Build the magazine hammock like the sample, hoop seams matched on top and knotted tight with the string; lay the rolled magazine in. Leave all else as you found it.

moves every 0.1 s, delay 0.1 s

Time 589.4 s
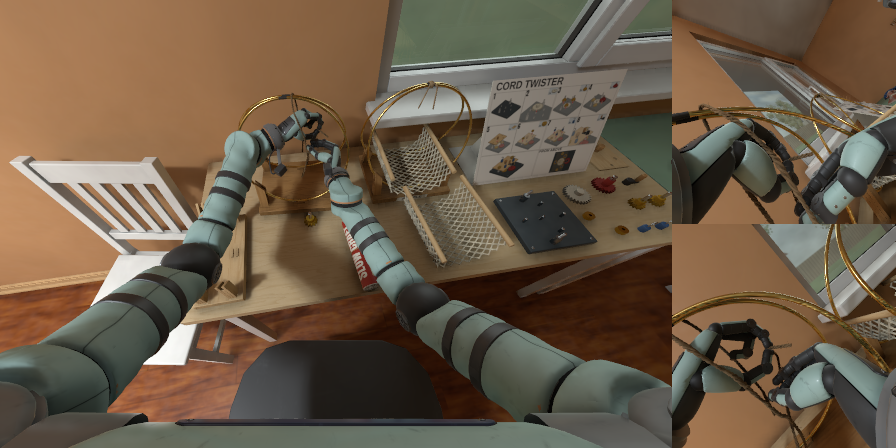C557 R483609382417500556556497583005t513531605i518548605m503549605e538608272 L490598386567556549455583467000t515468591i516457592m505462553e436599288 E500550

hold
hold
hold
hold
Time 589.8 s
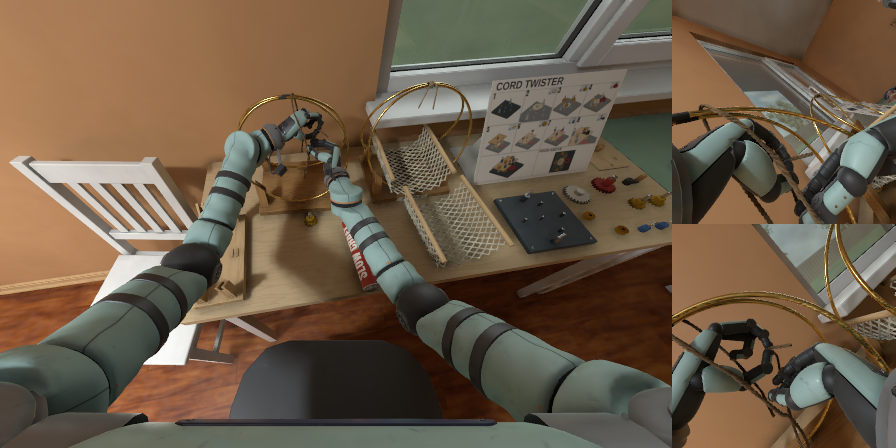C557 R483609382417500556556497583005t513531605i518548605m503549605e538608272 L490598386567556549455583467000t515468591i516457592m505462553e436599288 E500550

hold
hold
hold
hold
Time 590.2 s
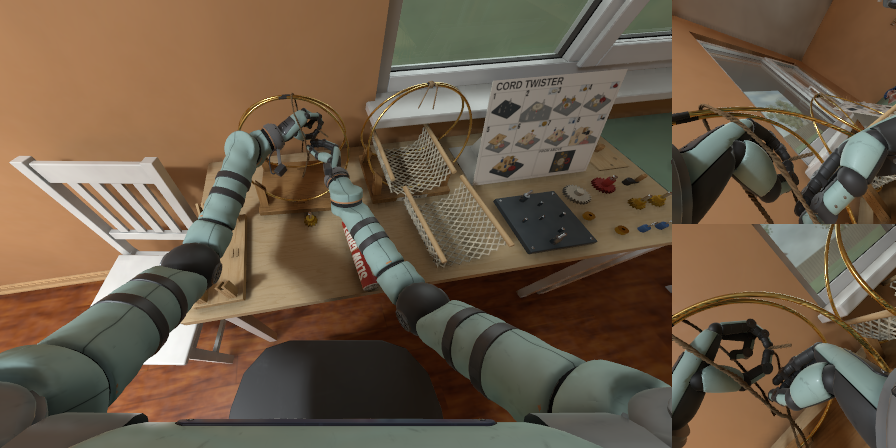C557 R483609382417500556556497583005t513531605i518548605m503549605e538608272 L490598386567556549455583467000t515468591i516457592m505462553e436599288 E500550

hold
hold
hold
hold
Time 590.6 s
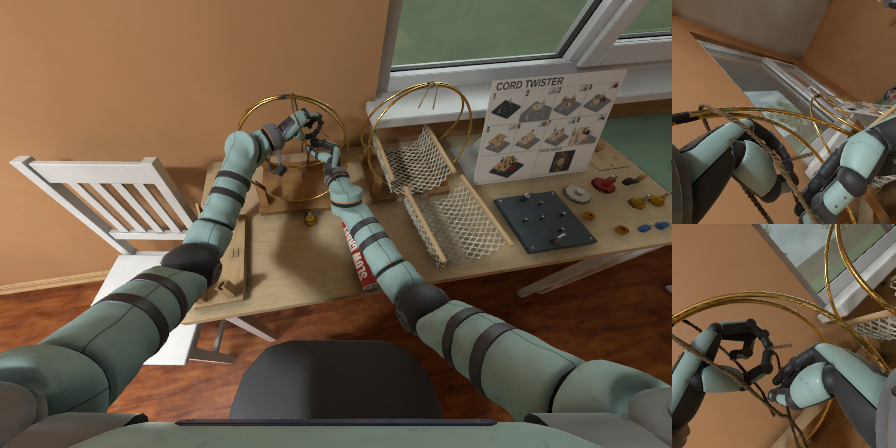C557 R483609382417500556556497583005t513531605i518548605m503549605e538608272 L490598386567556549455583467000t515468591i516457592m505462553e436599288 E500550

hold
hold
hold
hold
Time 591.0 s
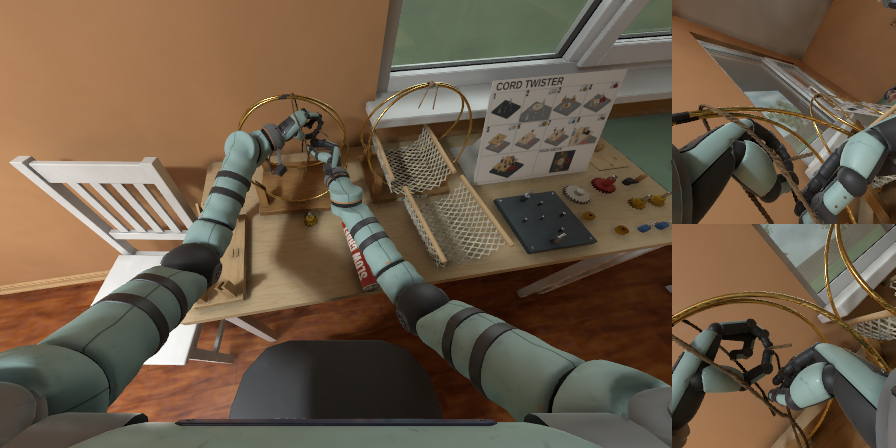C557 R483609382417500556556497583005t513531605i518548605m503549605e538608272 L490598386567556549455583467000t515468591i516457592m505462553e436599288 E500550

R499497499500498500500
R497497500500496500500
R497497501500495500500e499495506
R498497501500495499500e497495505
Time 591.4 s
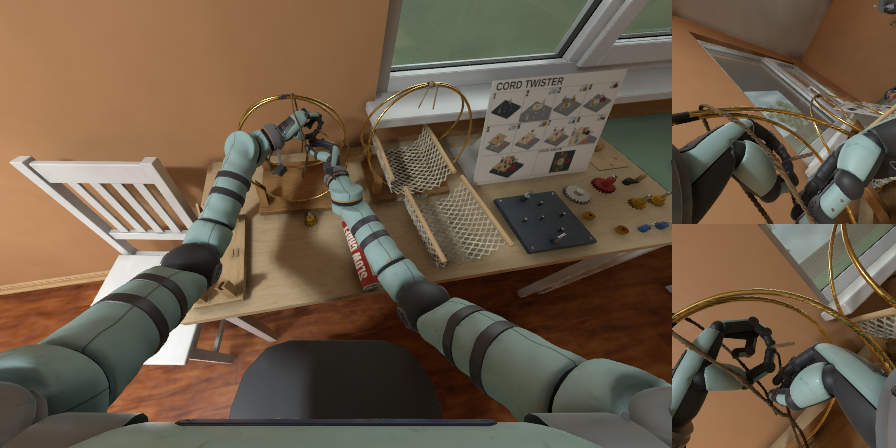C557 R483609382416500554554497584005t513531605i518548605m503549605e539608273 L490598386567556549455583467000t515468591i516457592m505462553e436599288 E500550

R498496502500495499500e493494504
R498497502500495500500e489493504
R497498501500495501500e492493505
R498497501500495500500t500497500i500503500m500502501
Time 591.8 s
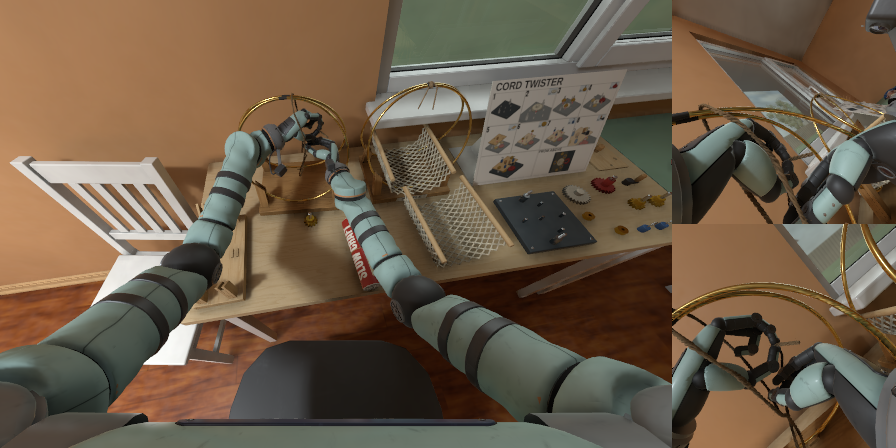C557 R481609384411500546546496589005t513531605i518548605m503549605e536606275 L490598387567556549455583467000t515468591i516457592m505462553e436599288 E500550

R500497501500497500500t500495500i500505500m500504501
Ri500504500
hold
hold
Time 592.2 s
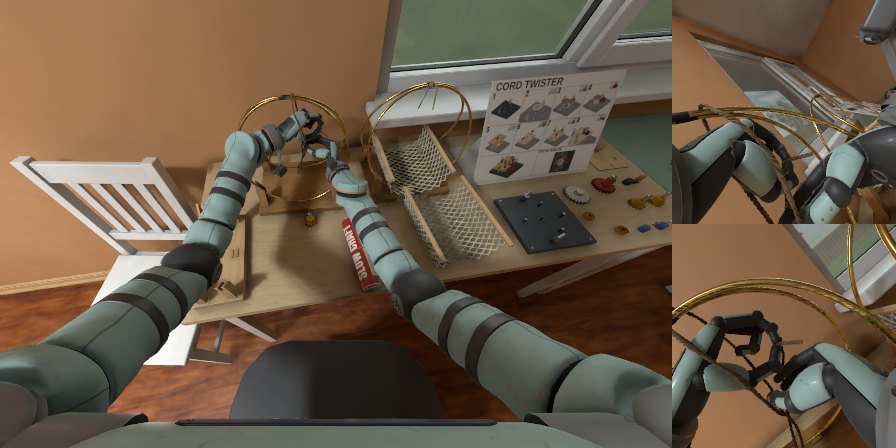C557 R480609384410500543543496590013t513527605i518552605m503552606e536604277 L490598387567556549455583467000t515468591i516457592m505462553e436599288 E500550

hold
hold
hold
hold
hold
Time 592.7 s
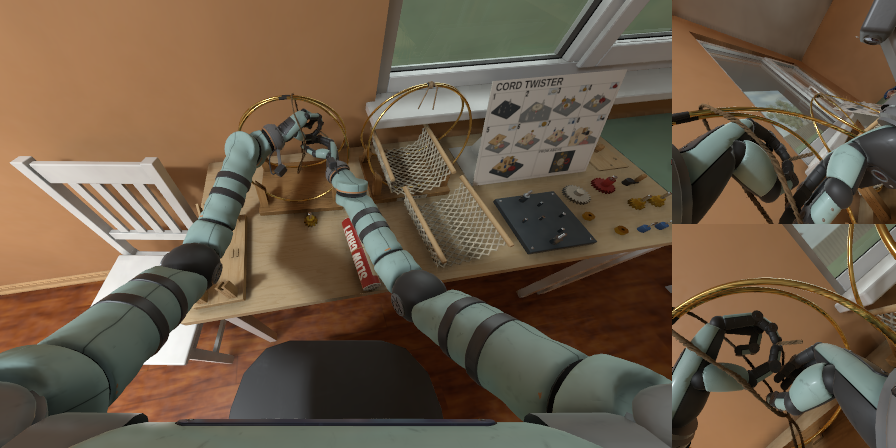C557 R480609384410500543543496590014t513526605i518552605m503553606e536604277 L490598387567556549455583467000t515468591i516457592m505462553e436599288 E500550

R501497497
hold
hold
hold
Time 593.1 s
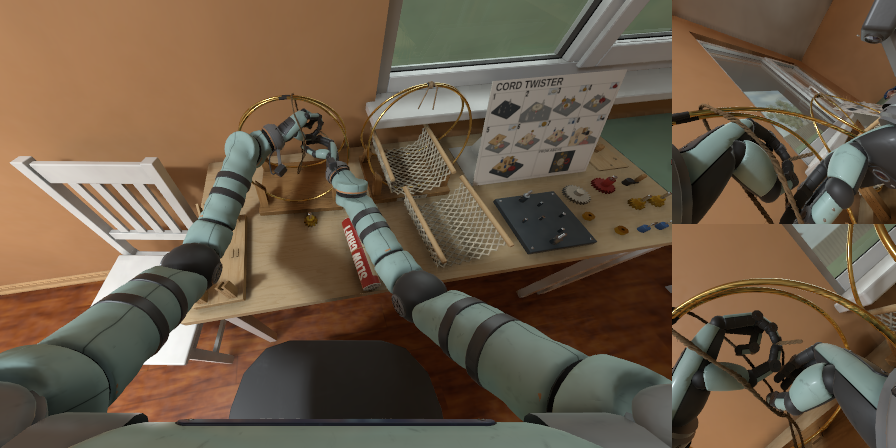C557 R480609384410500543543496590014t513526605i518552605m503553606e536604277 L490598387567556549455583467000t515468591i516457592m505462553e436599288 E500550

hold
hold
hold
R502496498e506500504
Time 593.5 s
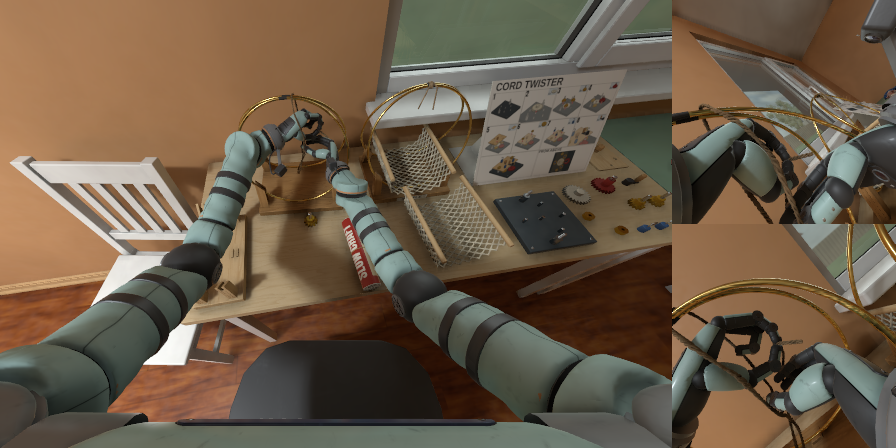C557 R480609384410500543543496590014t513526605i518552605m503553606e536604277 L490598387567556549455583467000t515468591i516457592m505462553e436599288 E500550

Re511500505
Re509499505
R501498498
Re503498503
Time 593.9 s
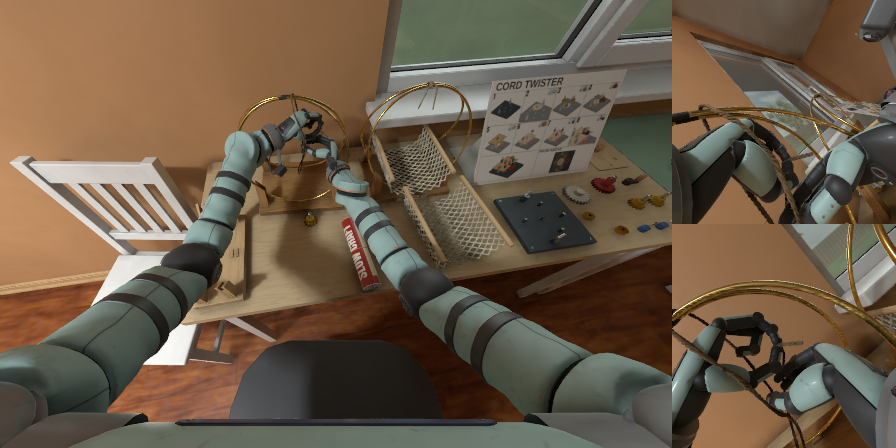C557 R480608384410500543543496590014t513526605i518552605m503553606e540605278 L490598387567556549455583467000t515468591i516457592m505462553e436599288 E500550

hold
hold
Re503498504
hold
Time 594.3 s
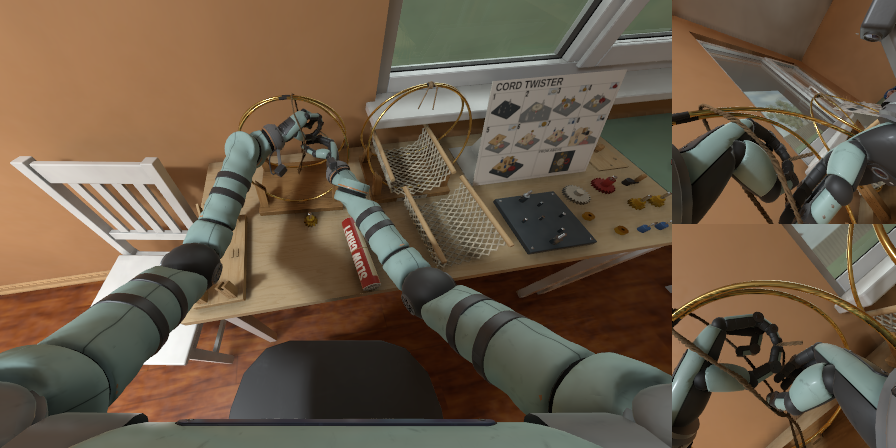C557 R480608384410500543543496590014t513526605i518552605m503553606e541605278 L490598387567556549455583467000t515468591i516457592m505462553e436599288 E500550

hold
hold
Re503498504
hold
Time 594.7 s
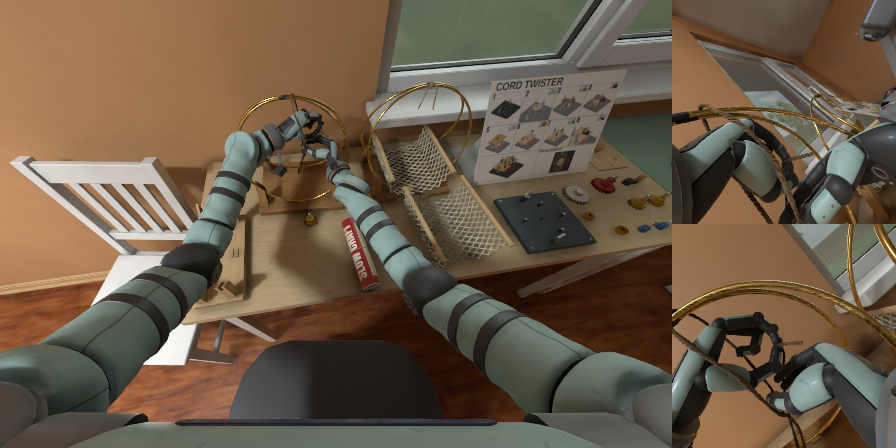C557 R480608384410500543543496590014t513526605i518552605m503553606e542605279 L490598387567556549455583467000t515468591i516457592m505462553e436599288 E500550

hold
Re503498504
hold
R500498499
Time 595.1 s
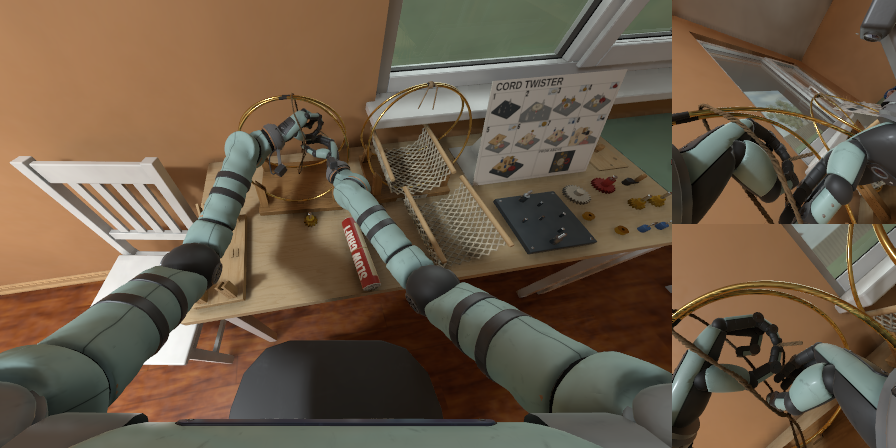C557 R480608384410500543543496590014t513526605i518552605m503553606e543604279 L490598386567556549455583467000t515468591i516457592m505462553e436599288 E500550

R498498500e502495506
R496498500e502493508
R496498501e500493507
R496497501
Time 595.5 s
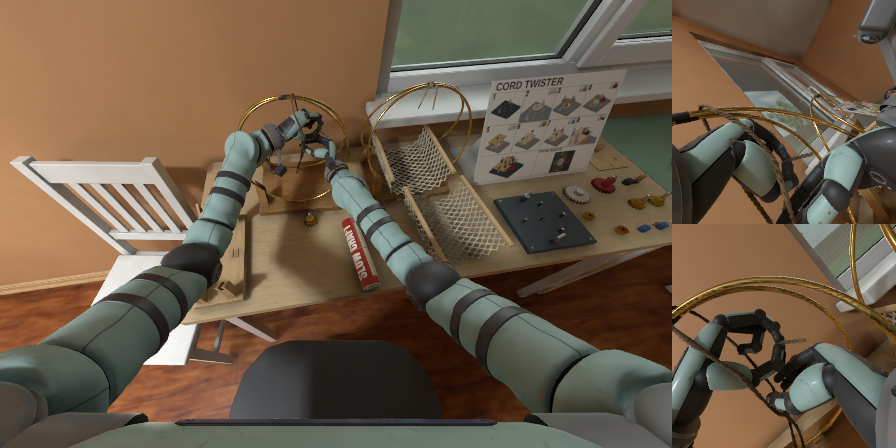C557 R479608385410500543543496590014t513526605i518552605m503553606e543603281 L490598387567556549455583467000t515468591i516457592m505462553e436599288 E500550

R496498500
R496498500
R496497500
R497497500
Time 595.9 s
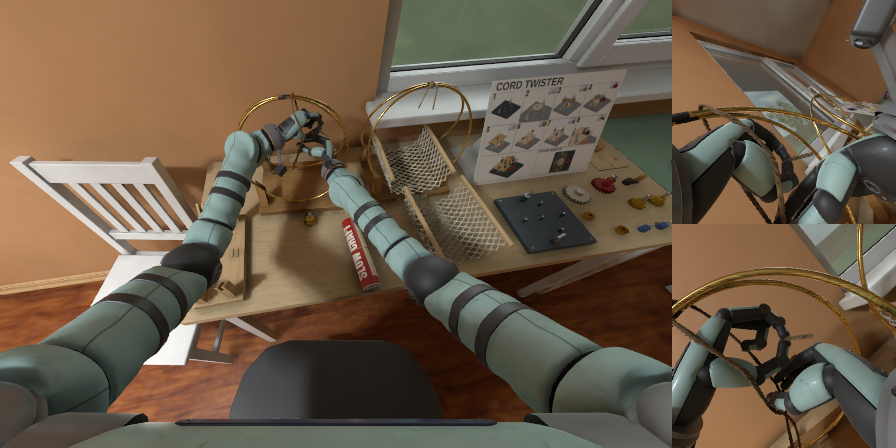C557 R477608386410500543543496590014t513526605i518552605m503553606e542601282 L490598386567556549455583467000t515468591i516457592m505462553e436599288 E500550

hold
hold
R501498498
hold
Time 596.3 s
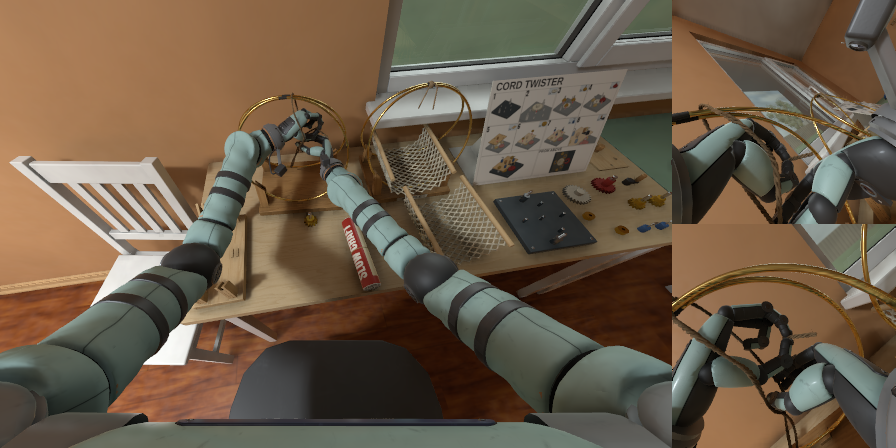C557 R476608386410500543543496590014t513526605i518552605m503553606e541600283 L490598386567556549455583467000t515468591i516457592m505462553e436599288 E500550

hold
hold
hold
hold
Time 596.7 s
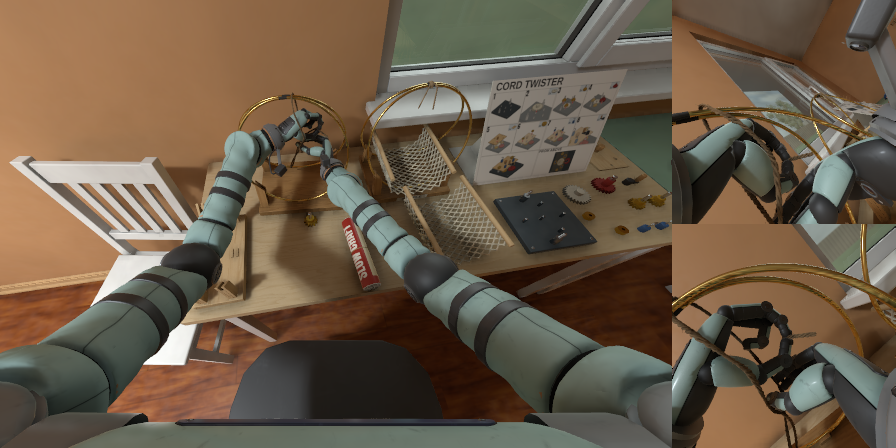C557 R476608386410500543543496590014t513526605i518552605m503553606e541600283 L490598386567556549455583467000t515468591i516457592m505462553e436599288 E500550

hold
hold
hold
Rt500503500i500499500m500498500
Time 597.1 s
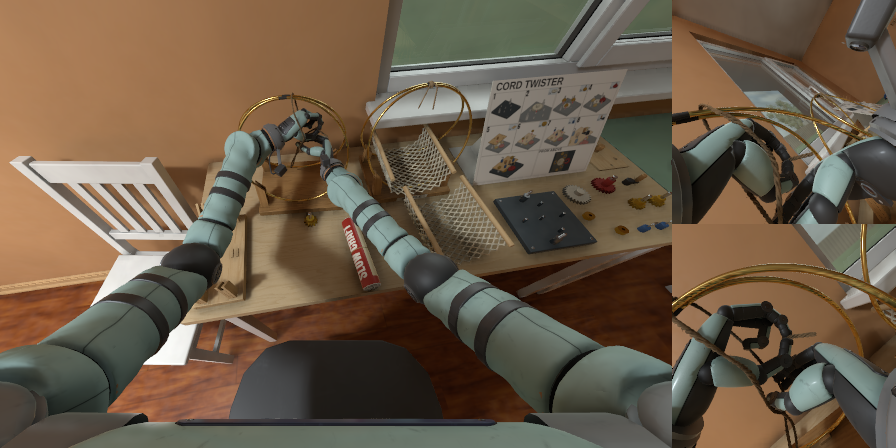C557 R476608386410500543543496590014t513526605i518552605m503553606e541600283 L490598386567556549455583467000t515468591i516457592m505462553e436599288 E500550

Rt500507500i500495500m500494500
hold
Rt500506499i500495500m500494499
Rt500506500i500495500m500494500
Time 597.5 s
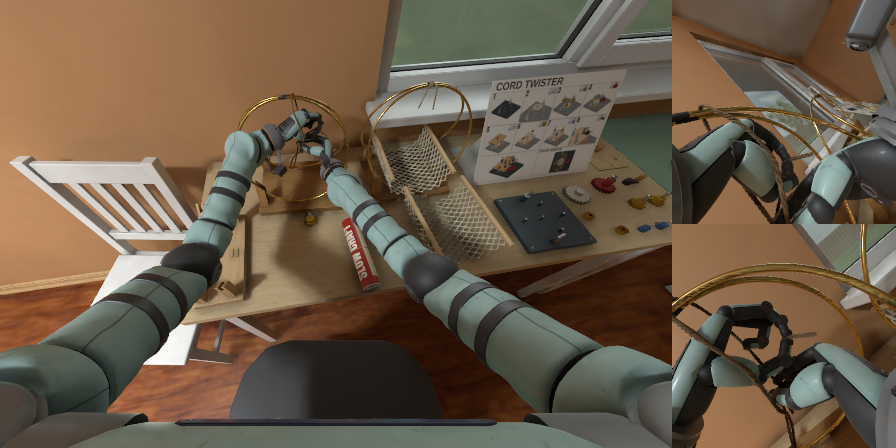C557 R476608386410500543543496590004t513532605i518548605m503548606e541600283 L490598386567556549455583467000t515468591i516457592m505462553e436599288 E500550

Rt500505500i500495500m500494500
Rt500504500i500495500m500495500
Rt500506499i500494499m500494499
Ri500494498
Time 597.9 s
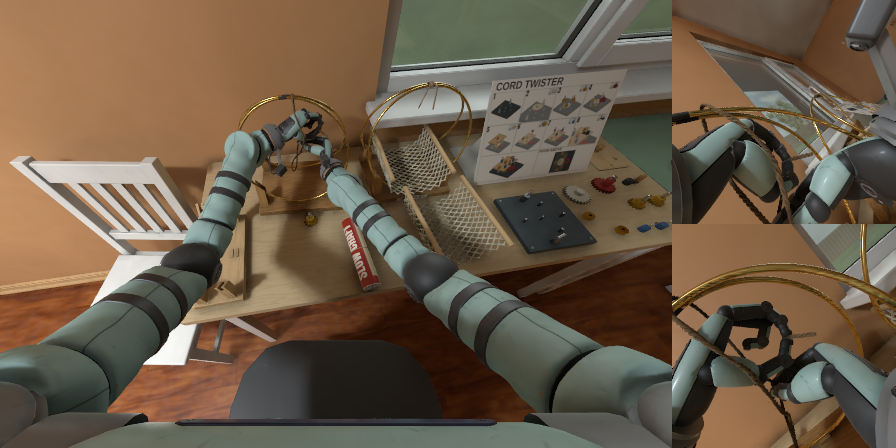C557 R476608386410500543543496590000t513535605i518544606m503542606e541600283 L490598386567556549455583467000t515468591i516457592m505462553e436599288 E500550

Ri499496499m500498499
Rt500510497i499494498m500497498
Rt501511496i499494498
hold
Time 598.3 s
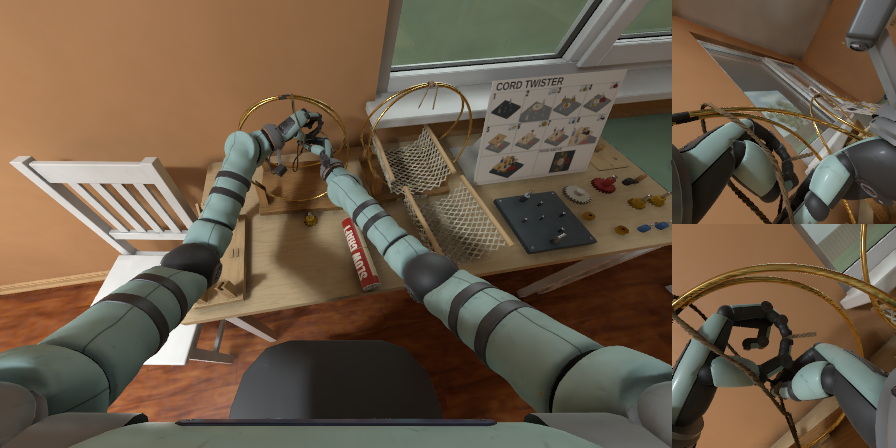C557 R476608386410500543543496590000t513537605i518543606m503540605e541600283 L490598386567556549455583467000t515468591i516457592m505462553e436599288 E500550

hold
Rt501510497
hold
R500498498
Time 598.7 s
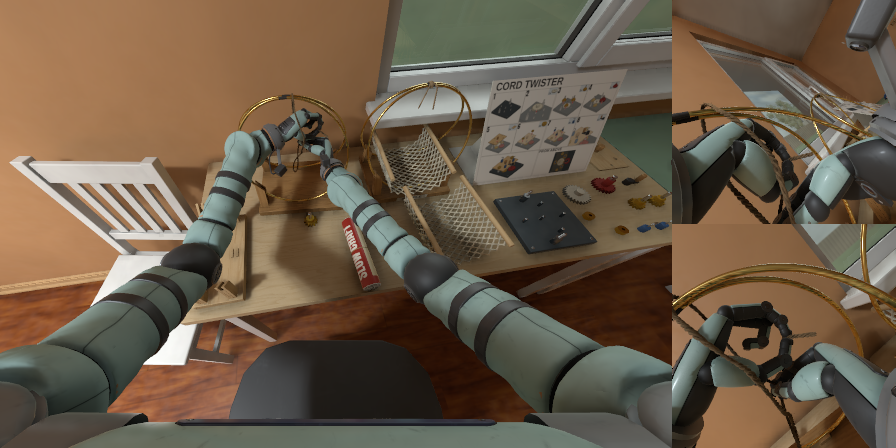C557 R476608386410500543543496590000t512537605i518542606m503540605e541600283 L490598386567556549455583467000t515468591i516457592m505462553e436599288 E500550

Rm501497499
R500498498t501511496i499492497m501496498
hold
hold
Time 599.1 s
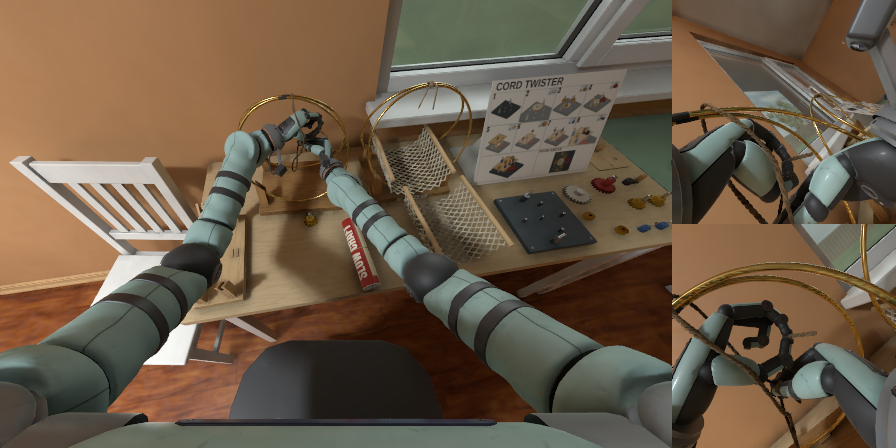C557 R476608386410500543543496590000t512538605i518542606m503539605e541600283 L490598386567556549455583467000t515468591i516457592m505462553e436599288 E500550

hold
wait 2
R502498497t501512496i498491497m500496499 L498498496499499499500
R503498497t501515495i498490496m500496498e505499502 L495498494498498498500
R503498497e505499503 L494498494498497497500
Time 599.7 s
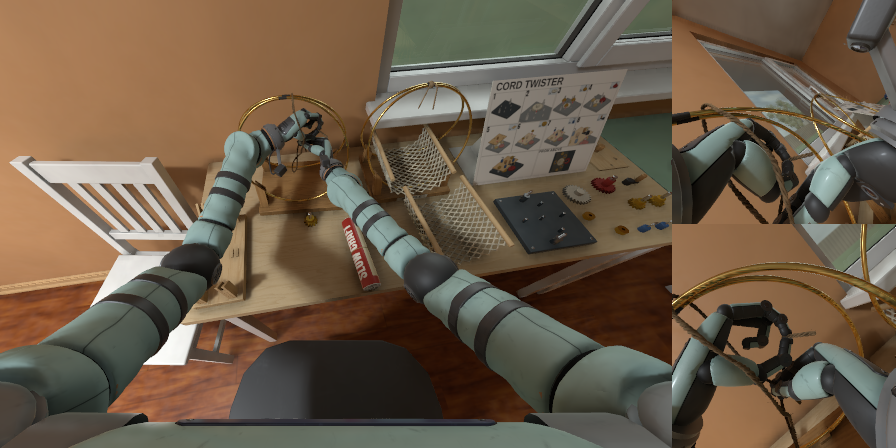C557 R476609386410500543543496590000t512538605i518542606m503538605e541600283 L489598386567556549456583466000t515468591i516457592m505462553e436599287 E500550

R503498497i499490496m501496498e504500501 L494499494498496497500e493506494
R503499496t502516494e503501500 L494498494497496497500
R503499496e503501500 L493498494497497497500
R503498497500501500500i497490496e503501500 L494498494498497497500
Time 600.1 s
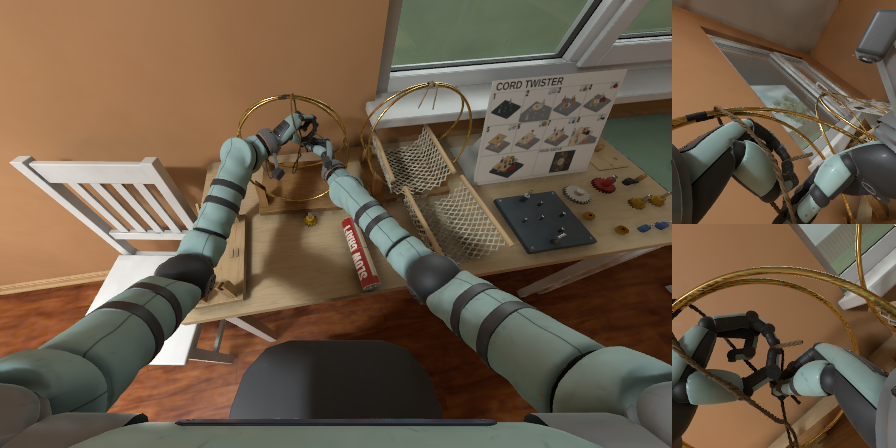C557 R477609385410500543543496590000t512538605i519541605m503538605e543601283 L486598384567555550461583461000t515468591i516457592m505462553e432603284 E500550

R503498497e502501500 L495498494498497497500
R503499497e502500500 L495498494498497497500
R503498496i500489495e503500500 L494498494498497497500
R503498496e503501500
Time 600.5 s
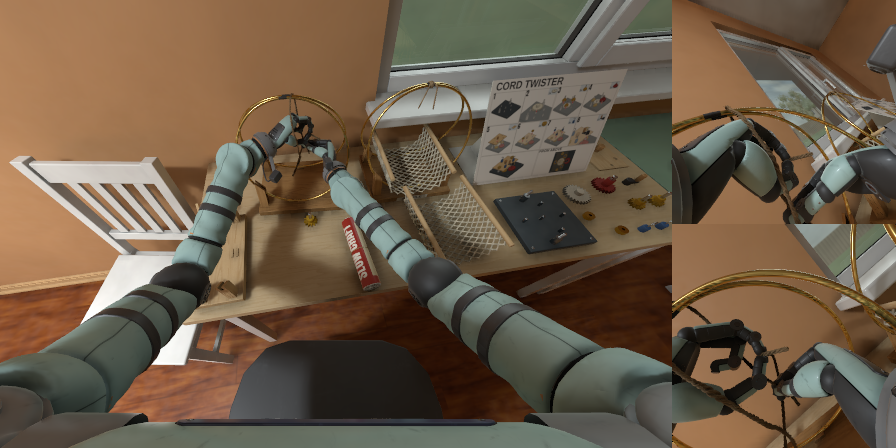C557 R479609385410500544543496590000t510539605i515542605m503537605e544602282 L484598382567553552467584456000t515468591i516457592m505462553e430605281 E500550

R503498497e503501500
Re502500501
R502498498
hold
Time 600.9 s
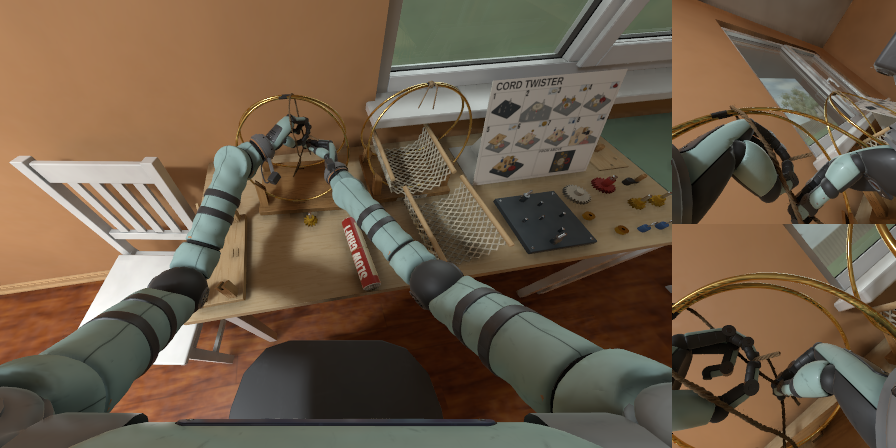C557 R479609384410500543543496590000t511539605i516542605m503537605e545603281 L483598381567553552469584455000t515468591i516457592m505462553e429606280 E500550

hold
hold
Re505496505
R500497498e510493509
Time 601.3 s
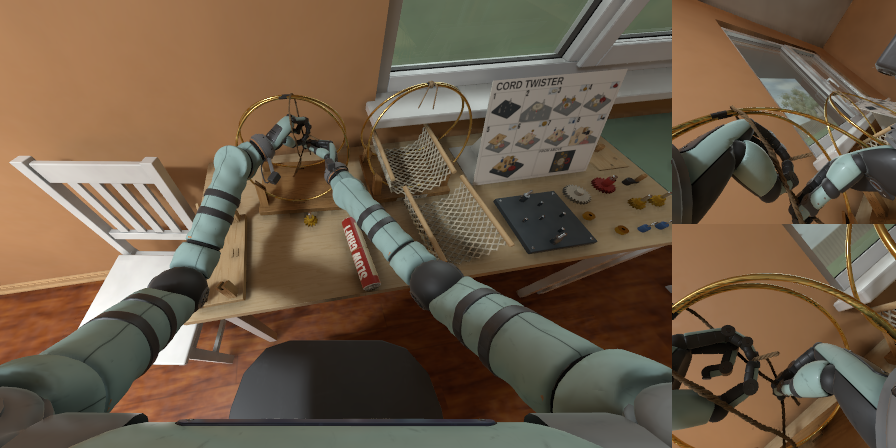C557 R479609384410500543543497590000t511539605i516542605m503537605e545603281 L483598381567553552469584455000t515468591i516457592m505462553e429606280 E500550

Re513491512
Re515490514
Re515488515
Re513485516
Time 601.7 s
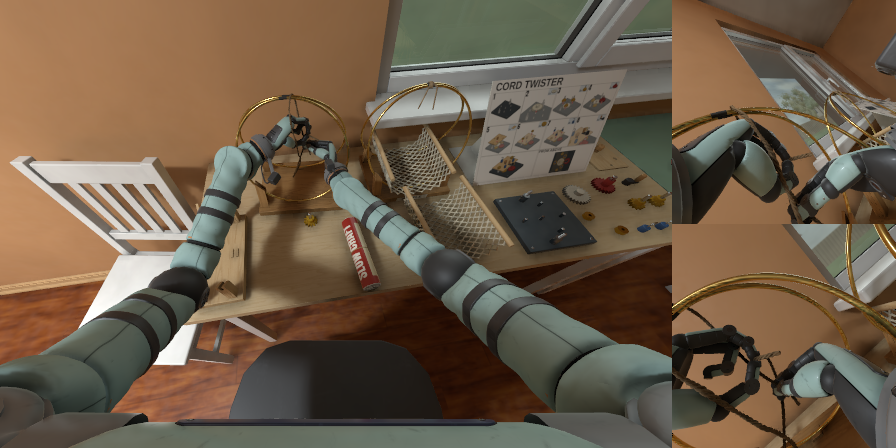C557 R479610384410500544544497590000t511539605i516542605m503537605e550601285 L483598381567553552469584455000t515468591i516457592m505462553e430606280 E500550

Re511484515 L500498498500499500500
R502498497500501500500e508490509 L497498495499498499500
R503498495e506497503 L494498493498498498500
R503497494500501500500e505501500 L494497493498498497500
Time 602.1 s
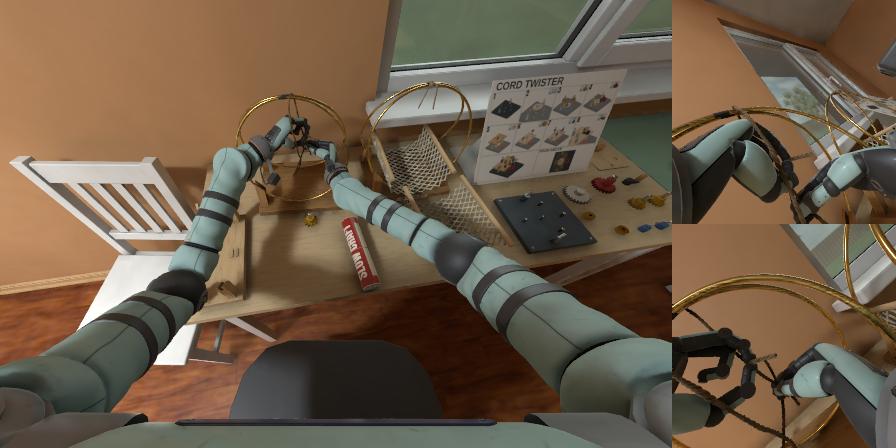C557 R480610384410500545545497589000t511539605i516542605m503537605e555595290 L481598380567553553471583453000t515468591i516457592m505462553e429607278 E500550

R504497495e503502498 L494498493498498497500
R503498495500501500500e502502498 L494498493498498497500
R503498494500502500500 L494498493498497497500
R503498495500502500500 L494498493498497497500
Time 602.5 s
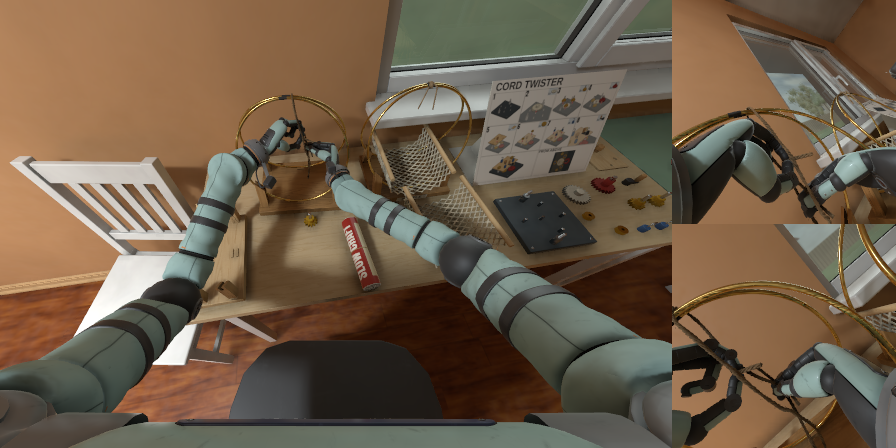C557 R481610382411500546546497589000t511539605i516542605m503537605e557596290 L479598378567552553476583450000t515468591i516457592m505462553e426609275 E500550

R503497495 L494497493499498497500
R504497495500501500500 L494498493498498498500
R504498496500502500500 L495498494498498498500
R502498497 L497498496
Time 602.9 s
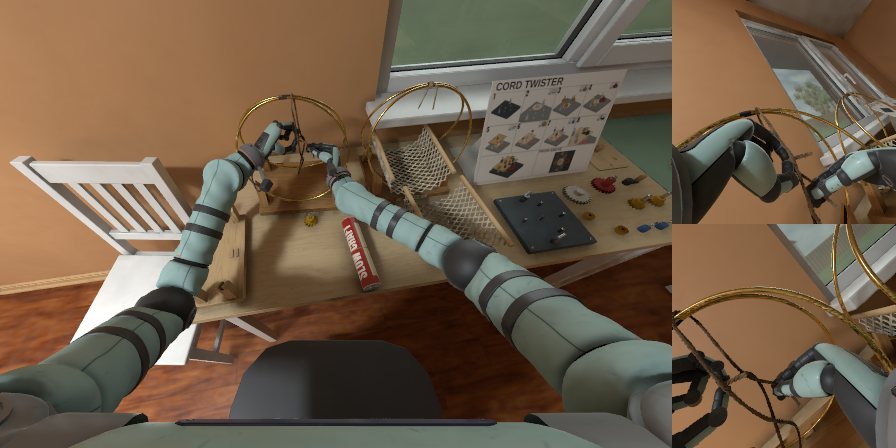C557 R482609381412500548548497588000t511539605i516542605m503537605e559598288 L476598376567551554481582447000t515468591i516457592m505462553e424611272 E500550

hold
hold
hold
hold
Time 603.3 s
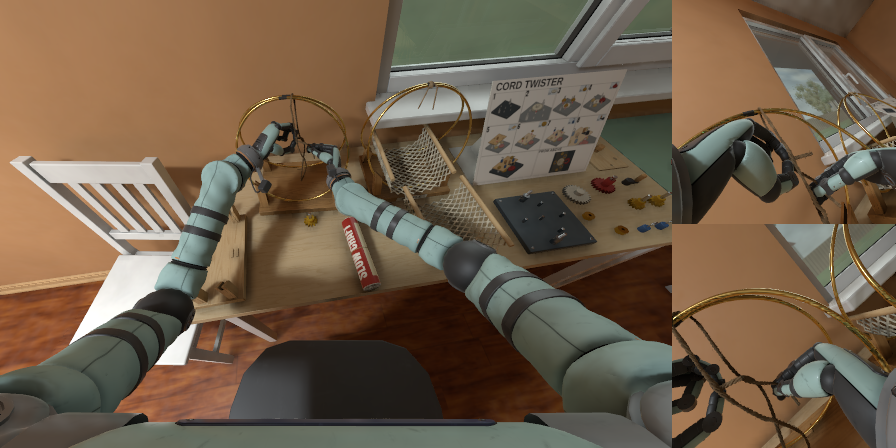C557 R483609380413500549549497587000t511539605i516542605m503537605e560598288 L475598375567550554482582446000t515468591i516457592m505462553e423611271 E500550

hold
hold
hold
hold
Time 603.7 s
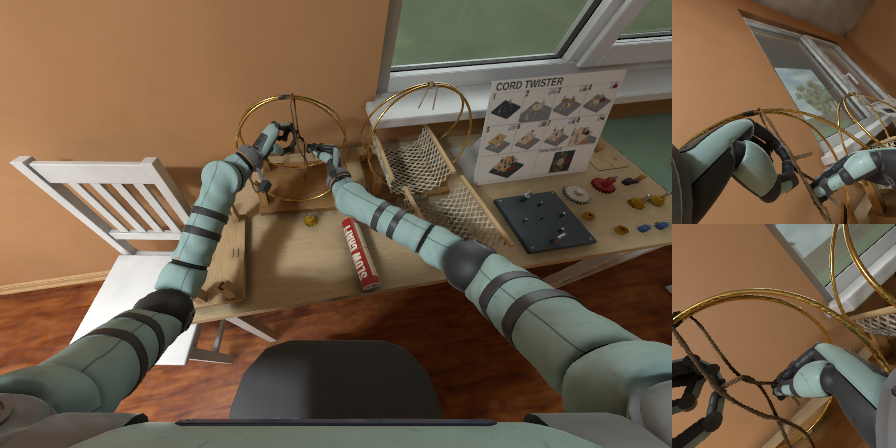C557 R483609380413500549549497587000t511539605i516542605m503537605e560598288 L475598375567550554482582446000t515468591i516457592m505462553e423611271 E500550

hold
hold
hold
hold
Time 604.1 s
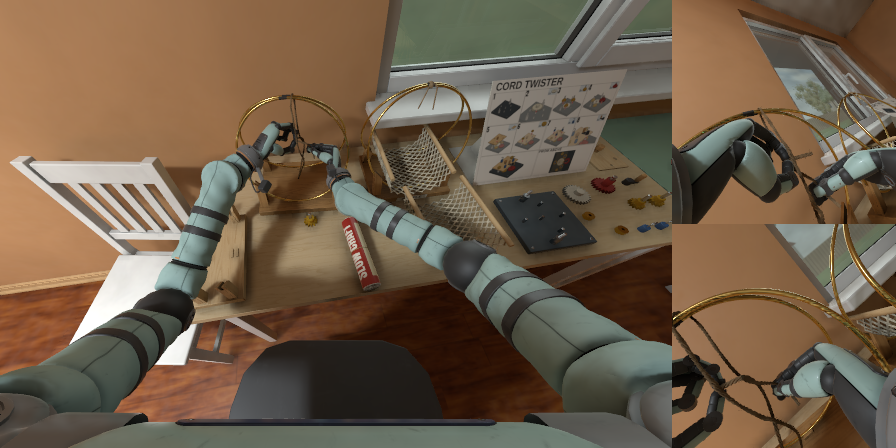C557 R483609380413500549549497587000t511539605i516542605m503537605e560598288 L475598375567550554482582446000t515468591i516457592m505462553e423611271 E500550

hold
hold
hold
hold
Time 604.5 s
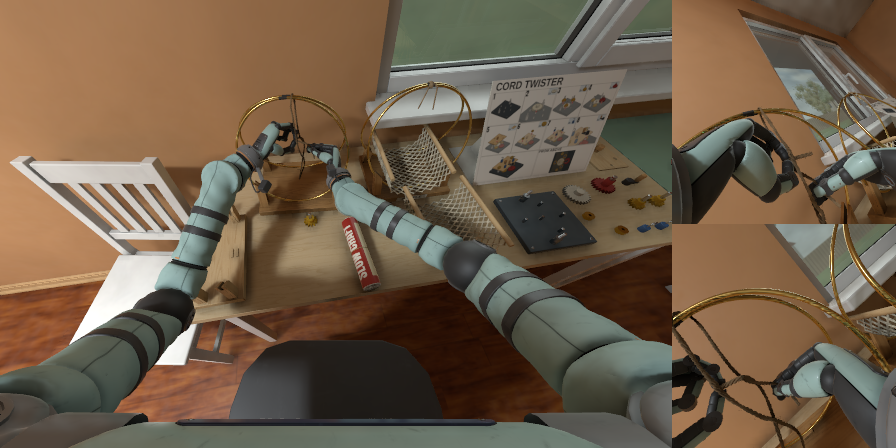C557 R483609380413500549549497587000t511539605i516542605m503537605e560598288 L475598375567550554482582446000t515468591i516457592m505462553e423611271 E500550

hold
hold
hold
R502497496 L496498497499499500500
